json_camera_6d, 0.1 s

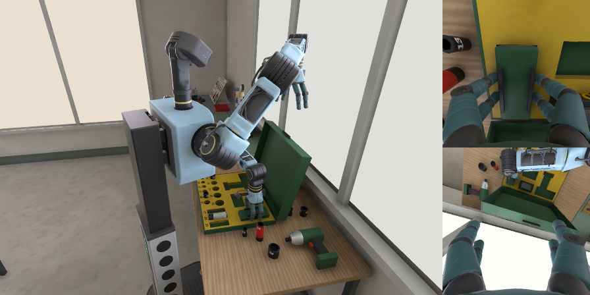R 286 -189 989, 1 89 45, -48 -39 79, 112, tips 19 -66 131, 19 66 131, -19 66 131, -19 -66 131. L 149 302 1115, 1 89 45, -19 -44 88, 53, tips 18 34 131, 19 -35 131, -19 -35 131, -19 34 131. Base. Camera 812, -1 -89 -45
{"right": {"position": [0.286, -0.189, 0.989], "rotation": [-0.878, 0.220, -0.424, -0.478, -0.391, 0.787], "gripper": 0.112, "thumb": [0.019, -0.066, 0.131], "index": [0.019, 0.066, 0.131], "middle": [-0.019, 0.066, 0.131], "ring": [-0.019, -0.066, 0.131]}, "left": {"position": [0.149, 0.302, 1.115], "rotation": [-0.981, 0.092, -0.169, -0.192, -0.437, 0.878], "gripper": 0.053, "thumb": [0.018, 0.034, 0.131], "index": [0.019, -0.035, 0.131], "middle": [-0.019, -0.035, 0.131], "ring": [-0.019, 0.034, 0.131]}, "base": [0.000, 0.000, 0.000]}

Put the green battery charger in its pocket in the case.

{"right": {"position": [0.287, -0.189, 0.989], "rotation": [-0.878, 0.221, -0.424, -0.478, -0.390, 0.787], "gripper": 0.112, "thumb": [0.019, -0.066, 0.131], "index": [0.019, 0.066, 0.131], "middle": [-0.019, 0.066, 0.131], "ring": [-0.019, -0.066, 0.131]}, "left": {"position": [0.149, 0.302, 1.115], "rotation": [-0.981, 0.089, -0.170, -0.192, -0.437, 0.879], "gripper": 0.062, "thumb": [0.018, 0.039, 0.131], "index": [0.019, -0.039, 0.131], "middle": [-0.019, -0.039, 0.131], "ring": [-0.019, 0.039, 0.131]}, "base": [0.000, 0.000, 0.000]}
